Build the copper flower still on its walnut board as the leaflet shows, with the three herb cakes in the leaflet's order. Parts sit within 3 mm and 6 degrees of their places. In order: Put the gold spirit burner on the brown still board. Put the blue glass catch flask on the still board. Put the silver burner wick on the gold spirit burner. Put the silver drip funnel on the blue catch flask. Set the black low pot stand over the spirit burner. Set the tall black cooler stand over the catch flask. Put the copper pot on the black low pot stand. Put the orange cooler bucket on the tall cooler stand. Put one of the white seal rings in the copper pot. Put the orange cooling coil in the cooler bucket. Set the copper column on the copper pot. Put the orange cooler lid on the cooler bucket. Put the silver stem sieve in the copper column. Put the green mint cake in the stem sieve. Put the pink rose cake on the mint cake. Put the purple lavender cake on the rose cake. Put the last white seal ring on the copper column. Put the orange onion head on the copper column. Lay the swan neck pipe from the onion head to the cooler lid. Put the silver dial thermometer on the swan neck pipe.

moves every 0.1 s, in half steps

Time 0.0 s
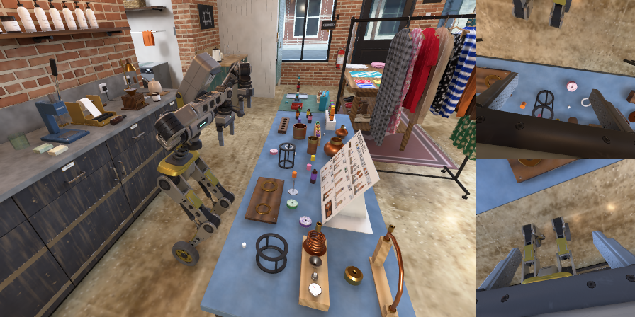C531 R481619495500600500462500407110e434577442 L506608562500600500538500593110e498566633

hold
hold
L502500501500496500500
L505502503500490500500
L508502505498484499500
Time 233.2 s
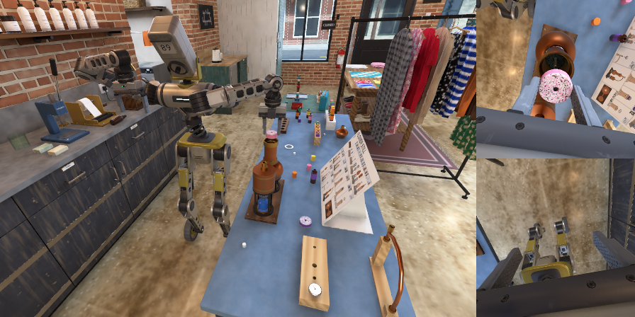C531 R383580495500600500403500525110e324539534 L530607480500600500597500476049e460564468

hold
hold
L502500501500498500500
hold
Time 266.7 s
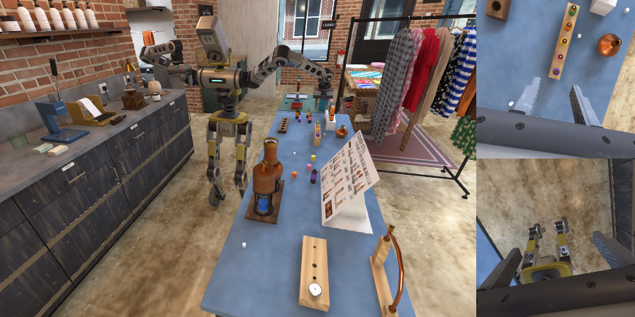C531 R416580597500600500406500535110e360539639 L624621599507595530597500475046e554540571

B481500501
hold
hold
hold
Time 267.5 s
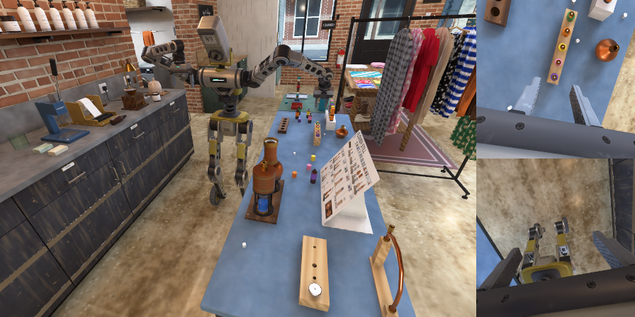C531 R417580599500600500406500535110e362539644 L625621601507595530597500475046e556540575

L511508505501504498500
L527516510503510499500
L542528515504516500500
L556538520506522499500
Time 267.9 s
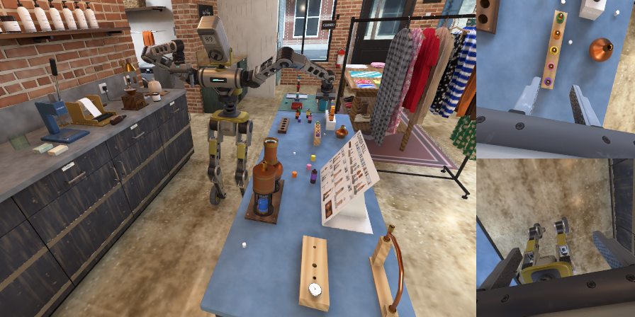C531 R417580599500600500406500535110e362539644 L632626604511594532594501467046e560543576

L569546526507526497500
L580550530508530495500
L584554533509532494500
L585554531507534493500
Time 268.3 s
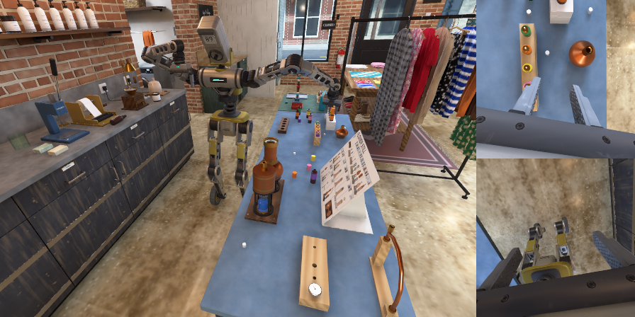C531 R417580599500600500406500535110e362539644 L650637611521592534584501446046e573552581

L586554529506532494500
L581552529506530494500
L570544524504528493500
L557536518504522493500
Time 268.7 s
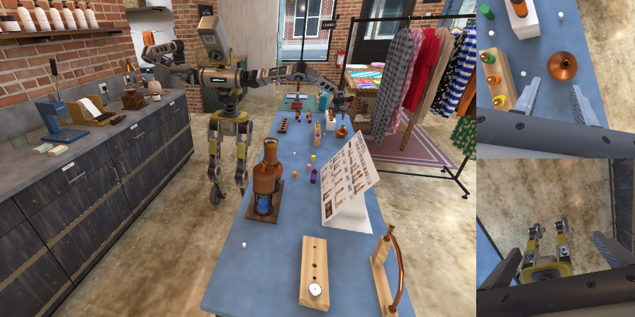C531 R417580599500600500406500535110e362539644 L666648617531590532571501429046e585564590

L541524514503516495500
L525516509502510497500
L512508503
hold
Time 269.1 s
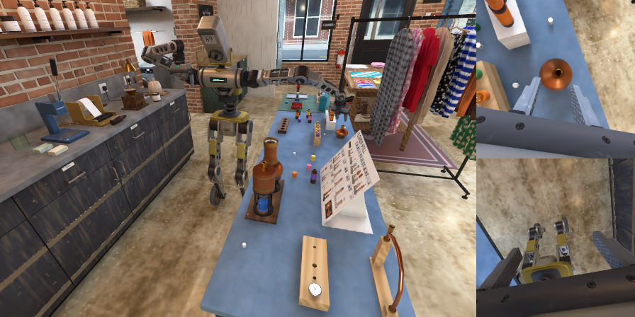C531 R417580599500600500406500535110e362539644 L671651618535588531566501425046e588569594

hold
hold
L503508499498500499500
L509520501
L514532504
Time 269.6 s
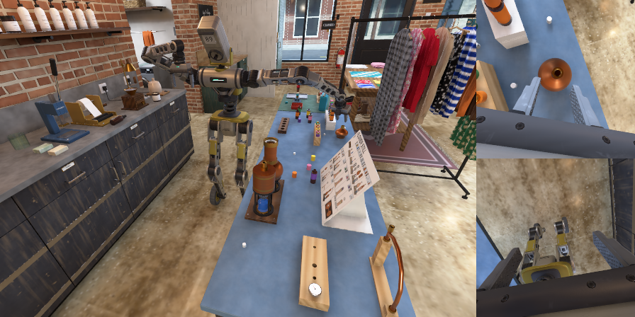C531 R417580599500600500406500535110e362539644 L672653618535589531566500425046e589571595

L517538506
L517540511
L516540513
L514536511
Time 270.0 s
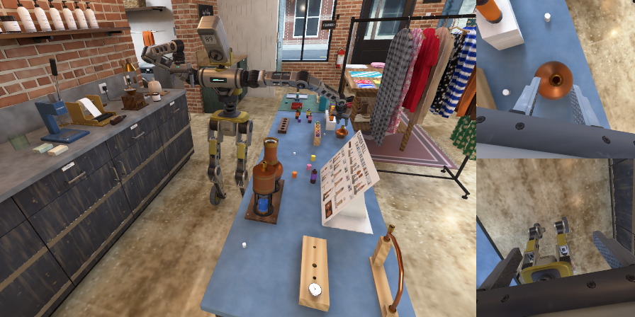C531 R417580599500600500406500535110e362539644 L676661620535589531566500425046e593579602

L512530510
L510522507
L507516504
hold
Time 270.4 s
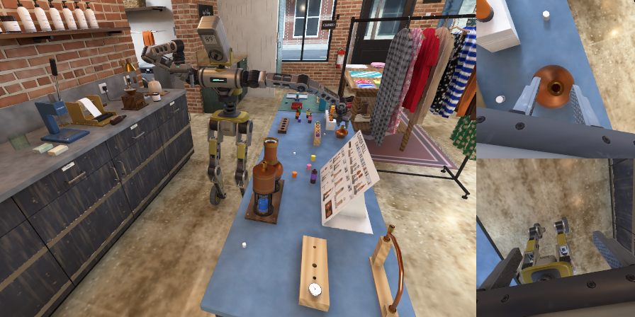C531 R417580599500600500406500535110e362539644 L678667622535588531566500425046e594585607

hold
hold
hold
L500500500500500500460
L500500500500500500460
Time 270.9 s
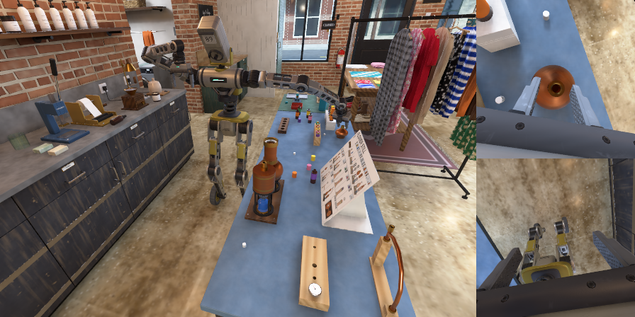C531 R417580599500600500406500535110e362539644 L678667622535588531566500425032e594585607

L500500500500500500460
L500500500500500500479
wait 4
L500486500
L500468500
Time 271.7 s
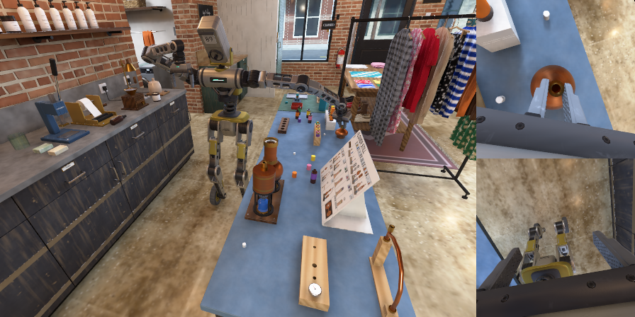C531 R417580599500600500406500535110e362539644 L678666622535589531566500425022e594584607

L501444498
L496426500
L481414497500494500500
L464408493500488500500e466434442
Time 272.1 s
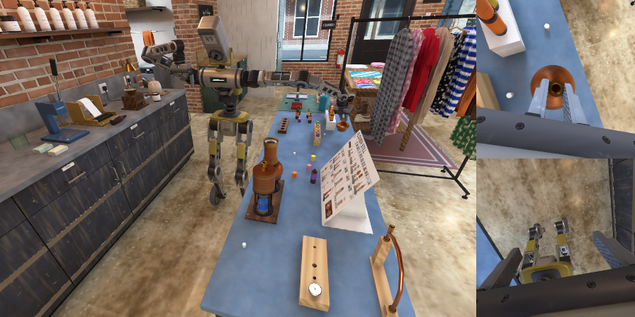C531 R417580599500600500406500535110e362539644 L676651622535589531568499426022e591575598

L445410489502480501500e459430442
L433418485502476501500e449432443
L424426484502472501500e440438445
L417432485502470501500
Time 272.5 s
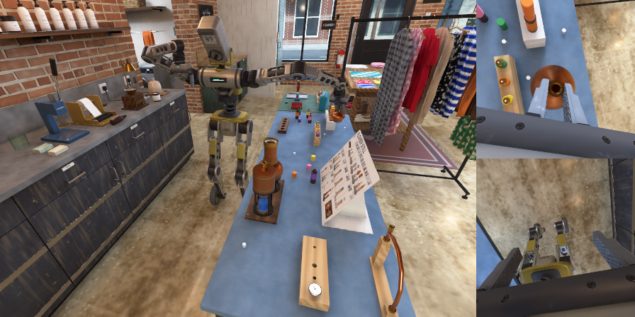C531 R417580599500600500406500535110e362539644 L663633619529588536579499439022e580560585

L414436482500470500500
L411440483500468500500
L409442482502466501500
L408444481501466503500
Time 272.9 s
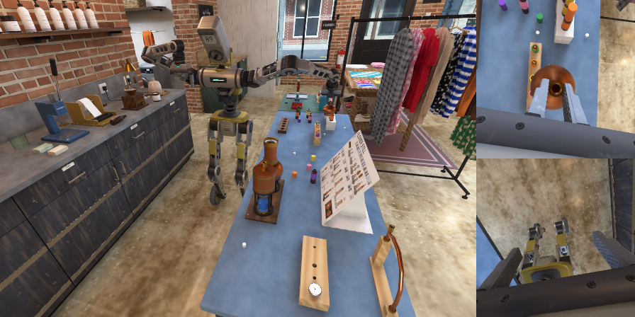C531 R417580599500600500406500535110e362539644 L643619615520588542591499459022e565551574

L406448480501466503500
L405448481502466501500
L403450480502466501500
L403452480502466501500e430486479
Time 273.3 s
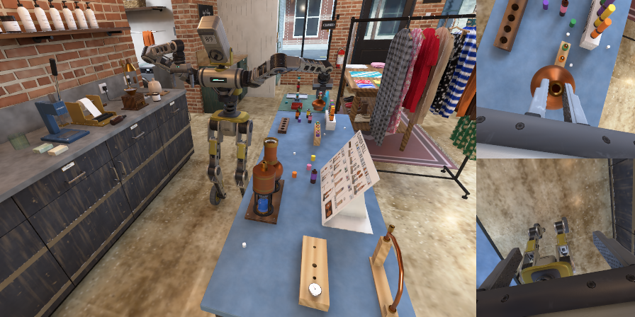C531 R417580599500600500406500535110e362539644 L623607610509589545599499483022e548548567

L402452479502464501500
L402454479501464503500
L403456480501466503500
L408456481502466501500
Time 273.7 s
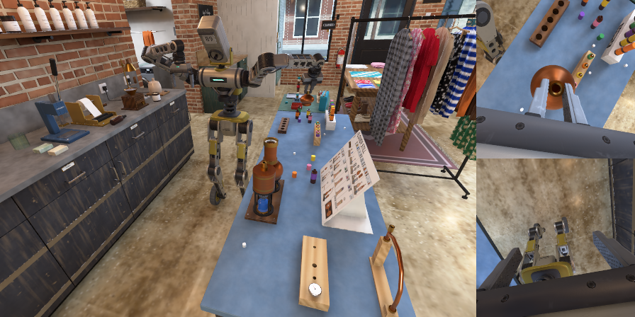C531 R417580599500600500406500535110e362539644 L601597605497589546600499508022e533546564

L421464482503470502500
L438472486503476502500e460498500
L453480491502482501500
L466484494502488501500
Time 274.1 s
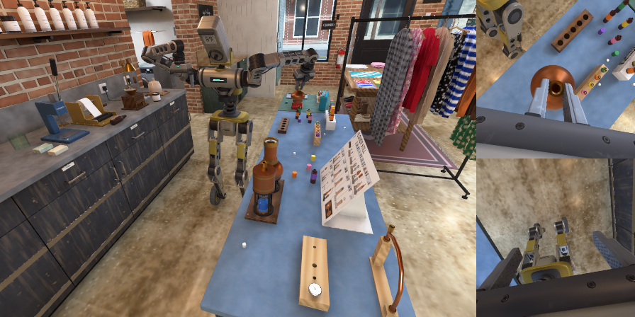C531 R417580599500600500406500535110e362539644 L587591602489589545596499526022e522546563

L481490497502492501500
hold
hold
hold
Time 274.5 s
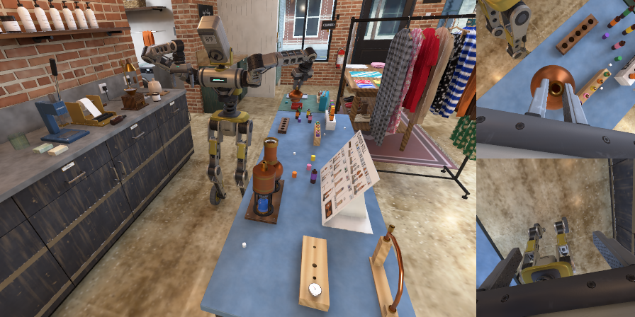C531 R417580599500600500406500535110e362539644 L584590602487588545595499530022e521547563

B501500500
B505500500
B512500501
B520500501
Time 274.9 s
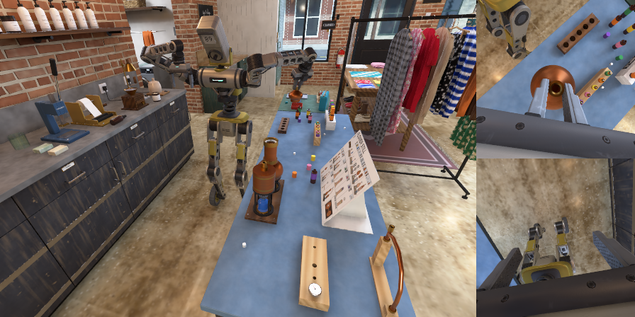C531 R416580596500600500406500535110e361539641 L583590599486588545595500530022e520547561

B529500501
B537500501
B544500502
B550500502
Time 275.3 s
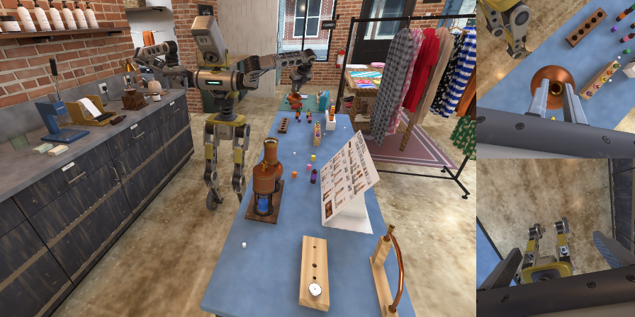C531 R410580579500600500406500534110e356539626 L578590583486588545595499530022e515547546

B555500502
B560500503
B564500503
B566500503
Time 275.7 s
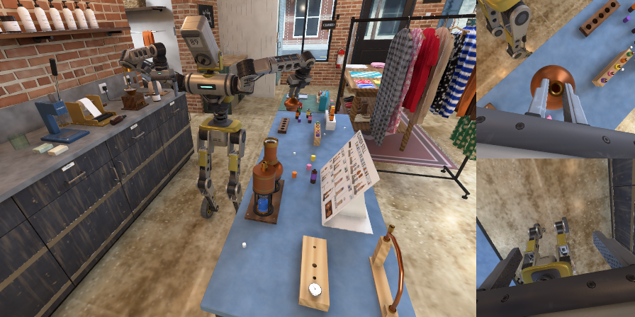C531 R401580553500600500406500534110e347539600 L569590558486588545595499531022e507547522

B568501503
B569501503
B568500503
B566500503
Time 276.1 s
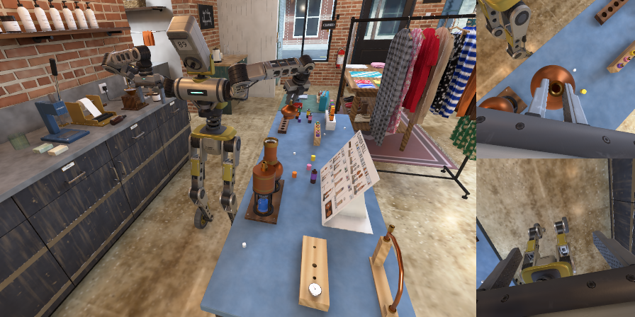C531 R392580523500600500405500533110e337539571 L559590530486588545595499532022e498547493

B564500503
B560500502
B556500502
B551500502
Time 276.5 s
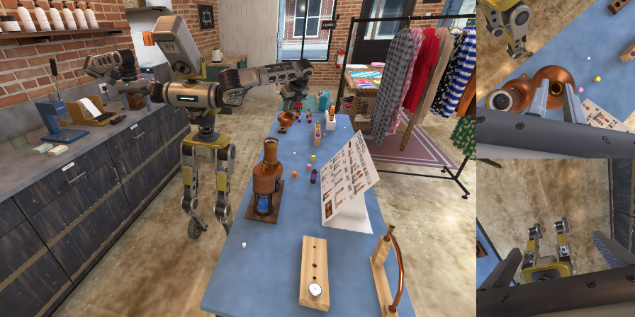C531 R384580498500600500405500532110e328539544 L551590506485588545595499533022e490547468

B544500502
B537500502
B529500501
B522500501
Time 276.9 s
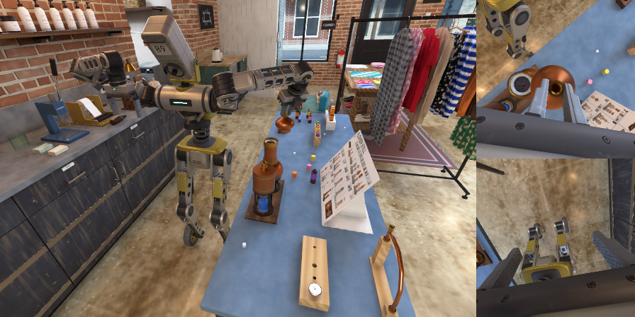C531 R379580483500600500405500532110e323539527 L546590492485588545594499533022e485547452

B513500501
B505500500
hold
hold
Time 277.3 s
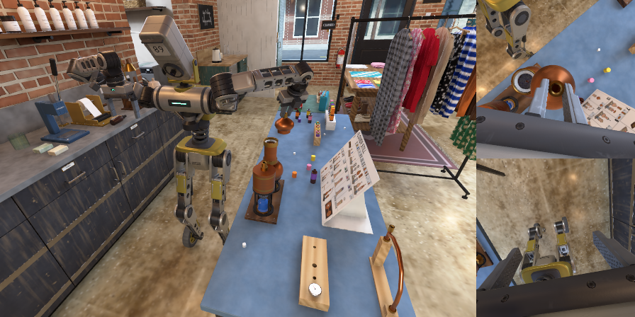C531 R378580482500600500405500532110e322539524 L546590490485588545594499533022e484547449

hold
hold
hold
hold
L491500496
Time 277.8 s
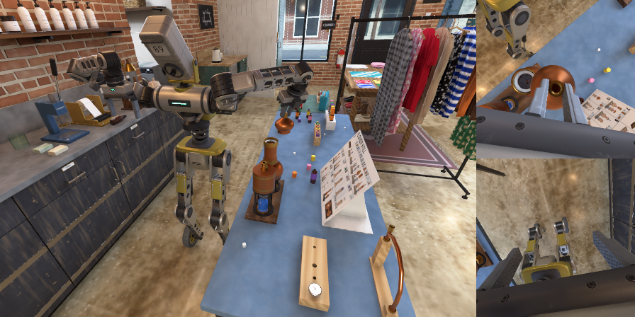C531 R378580481500600500405500532110e322539524 L546590490485588545594499533022e484547449

L477500492499500502500
L463498488
L455500485
L450504482
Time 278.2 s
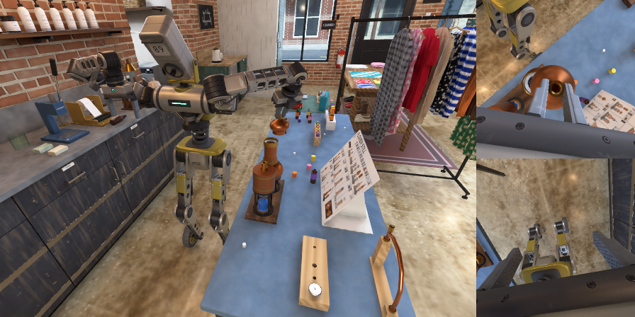C531 R378580481500600500405500532110e322539524 L538590488485588544594500533022e476548449

L450508482
L464518486e463512502
L483528494
L496526500
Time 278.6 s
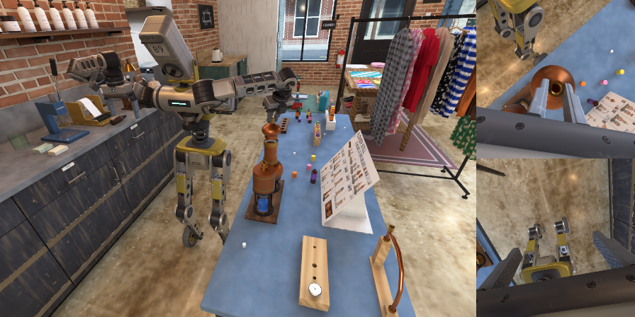C531 R378580481500600500405500532110e322539524 L531594485485588544594500533022e468551449

L500520500
L500514500
L500514500
L500514500
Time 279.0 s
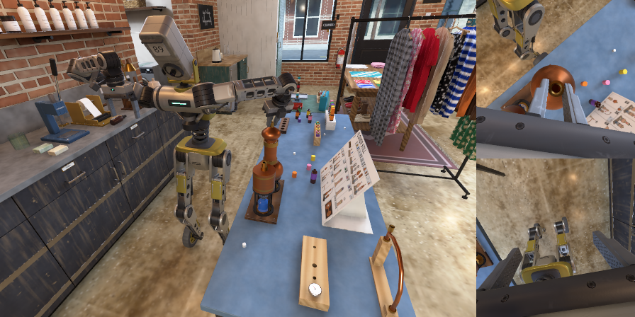C531 R378580481500600500405500532110e322539524 L530598485484588544594500533022e468553448

L500512500
hold
hold
hold
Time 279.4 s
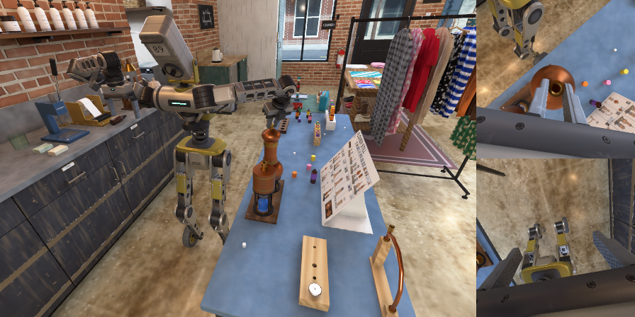C531 R378580481500600500405500532110e322539524 L530600485484588544594500533022e468554448

L501500498500500500516
L501498498
hold
hold
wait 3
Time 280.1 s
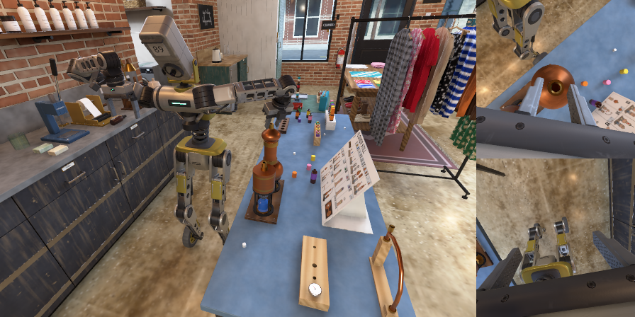C531 R378580481500600500405500532110e322539524 L531599484484588544594500533038e468554448

L500486500
L498468499
L498448496500502500500e497472512
L499436487500506500500e492466516
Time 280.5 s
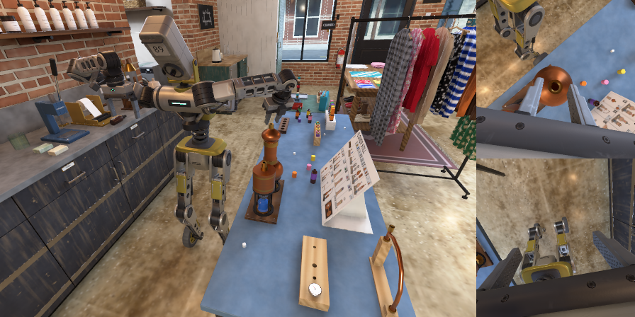C531 R378580481500600500405500532110e322539524 L530593484485588544595500533038e468551449

L497448467498518499500
L497470446498530499497
L495496435497536501500
L496518433497538501500
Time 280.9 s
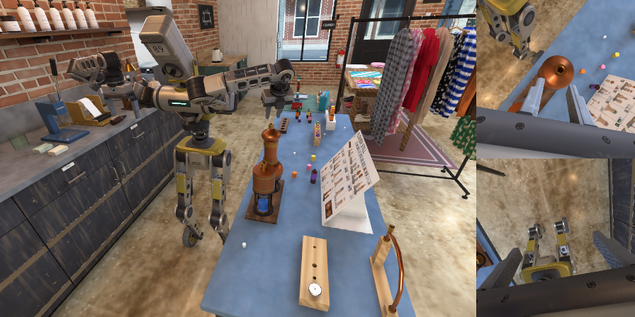C531 R378580481500600500405500532110e322539524 L530585473494589545599500513035e462549451

L496530433497536501500e468514505
L496536433497536501500
L496542433496536500500
L494546432496536500500
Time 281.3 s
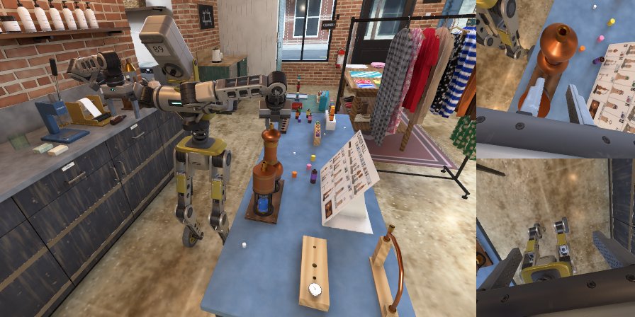C531 R378580481500600500405500532110e322539524 L529593459507590543599500485035e456553452

L494548432497536501500
L494550432496536502500
L494552432496536502500e488516500
L494554432494536501500
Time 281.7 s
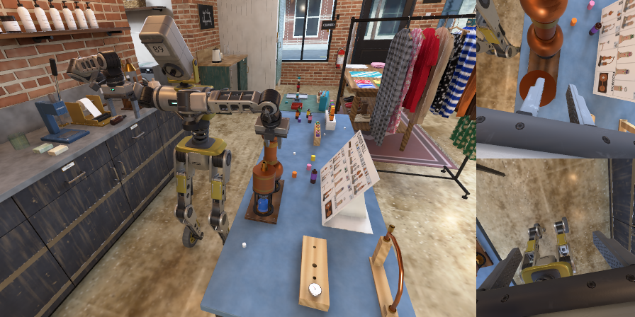C531 R378580481500600500405500532110e322539524 L528604443517591538591501458035e452559452

L494556432494536501500
L494556432497536501500
L494558432497536501500
L495556435496534502500
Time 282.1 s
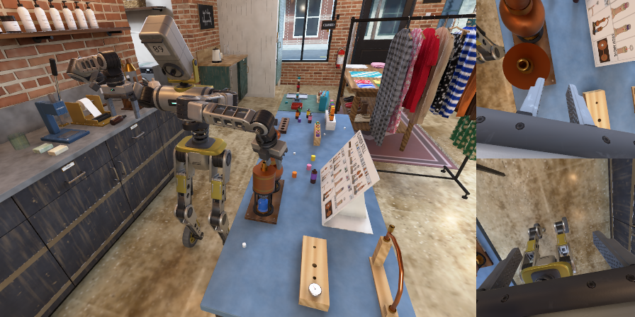C531 R378580481500600500405500532110e322539524 L526617428526592530576500435035e451565450

L495548445496528502500
L497538457497522501500
L496528469499518502500
L498520477500514500500
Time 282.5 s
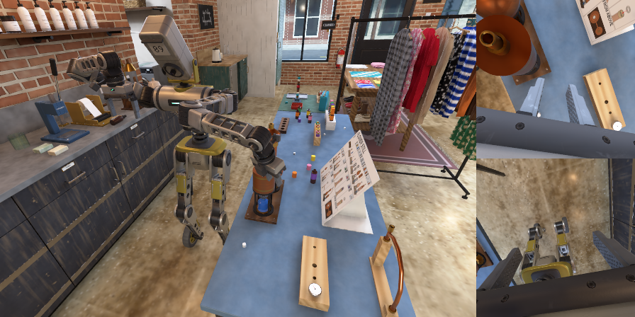C531 R378580481500600500405500532110e322539524 L525626418529593524563500422035e452569449

L499510487
hold
L500500500
hold
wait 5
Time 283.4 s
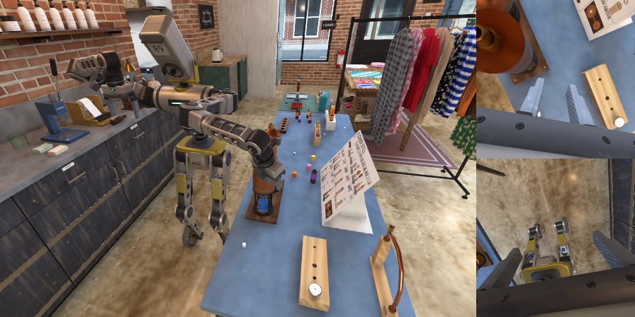C531 R378580481500600500405500532110e322539524 L525627416530592523560500420035e453570449

B502500501
B507500503
L500500500 B516500506
B525500510
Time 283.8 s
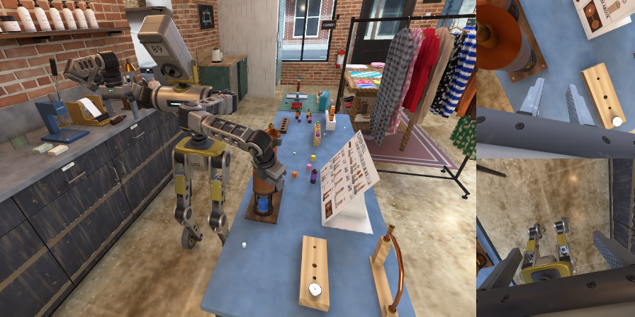C531 R378580477500600500405500530110e321539520 L525627414530593523561500421035e452570446

L499502497 B533500513
B540501516
B547501519
B553501521
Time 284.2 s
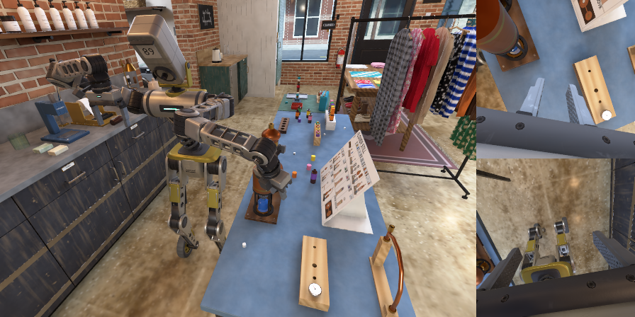C531 R376580455500600500403500525110e317539498 L527627400529593525565500424035e452570430

B557501523
L500500500 B561502525
L502500501 B565502526
B568502527
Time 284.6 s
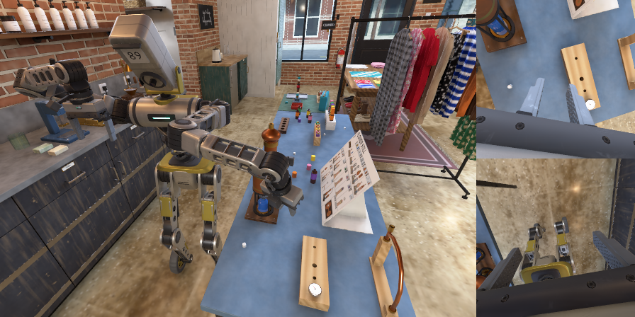C531 R376580424500600500402500518110e314539463 L530627381527592527571500430035e453570406

B569501528
B569501528
B567502527
B565502526
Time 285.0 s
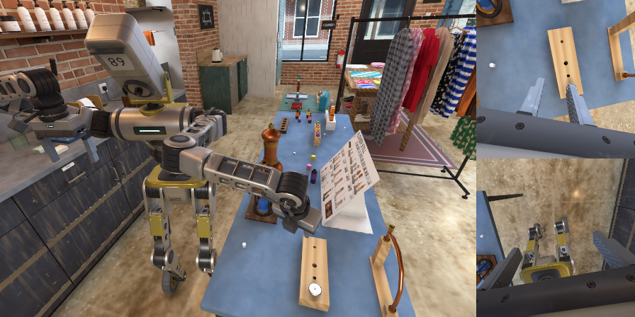C531 R378580390500600500400500509110e313539423 L535627360524592529577500436035e457570379

B563502525
B559501524
B554501522
B549501520
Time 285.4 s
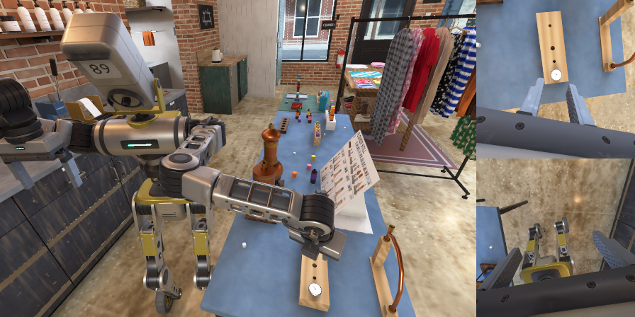C531 R382580362500600500400500502110e315539389 L541627344522592531581500442035e462570355

B542501517
L500500500 B535500514
B527500511
B519500508
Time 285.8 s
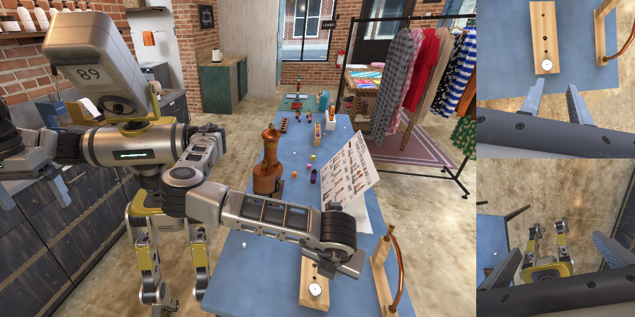C531 R385580346500600500400500498110e317539368 L545627334521592532584500445035e465570341

B511500504
hold
hold
hold
